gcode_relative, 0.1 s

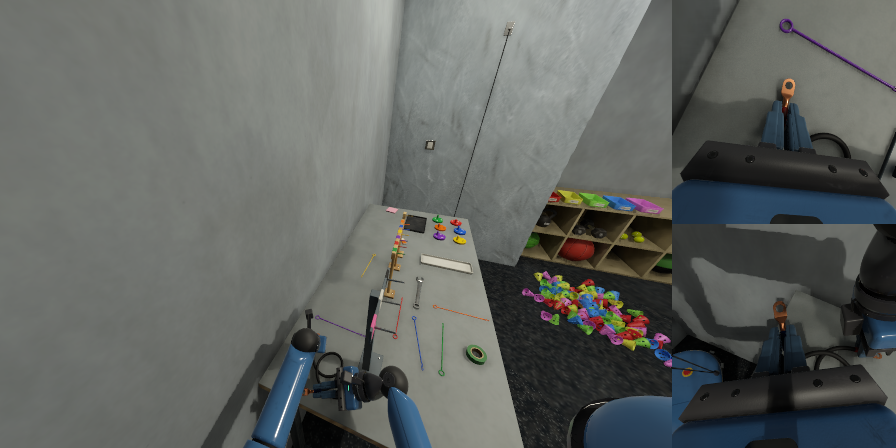R 444 -46 71, 32 83 -45, 92 -15 36, 9. L 619 -61 23, 50 -16 -85, -33 -94 -1, 9. Base. Camera 119 -21 813, 84 -20 -50, -23 -97 0

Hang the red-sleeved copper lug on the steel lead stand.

T1 G91 G1 X-4.6 Y-12.4 Z9.0 A1.3 B0.1 C-0.8 S0.0
T2 G91 G1 X-0.4 Y3.6 Z13.9 A-0.1 B-1.6 C0.3 S0.2
